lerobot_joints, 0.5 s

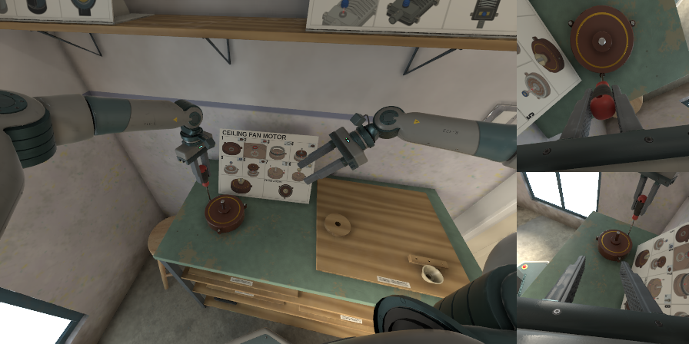R joints 85 80 -95 113 -48 51 -66, 511 -298 1150, 13 77 -62, 99 -17 0, 60. L joints 98 9 -117 72 -74 69 101, 692 21 1047, 0 1 -100, -68 73 1, 33. Torso joints 859. Base. Camera 133 -27 1587, 68 -21 -70, -29 -96 0
{"right_j1.pos": 85.5, "right_j2.pos": 79.6, "right_j3.pos": -94.8, "right_j4.pos": 113.4, "right_j5.pos": -48.1, "right_j6.pos": 51.1, "right_j7.pos": -66.3, "right_grip.pos": 47, "left_j1.pos": 98.2, "left_j2.pos": 8.6, "left_j3.pos": -116.7, "left_j4.pos": 71.9, "left_j5.pos": -73.6, "left_j6.pos": 69.2, "left_j7.pos": 101.1, "left_grip.pos": 26, "t1.pos": 859.2, "forward.pos": 0.0, "left.pos": 0.0, "turn_left.pos": 0.0}

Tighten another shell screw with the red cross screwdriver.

{"right_j1.pos": 85.6, "right_j2.pos": 79.5, "right_j3.pos": -94.7, "right_j4.pos": 113.3, "right_j5.pos": -48.1, "right_j6.pos": 51.3, "right_j7.pos": -66.2, "right_grip.pos": 47, "left_j1.pos": 95.2, "left_j2.pos": 10.0, "left_j3.pos": -111.5, "left_j4.pos": 72.2, "left_j5.pos": -78.7, "left_j6.pos": 72.4, "left_j7.pos": 31.4, "left_grip.pos": 18, "t1.pos": 858.2, "forward.pos": 0.1, "left.pos": -0.1, "turn_left.pos": 0.0}
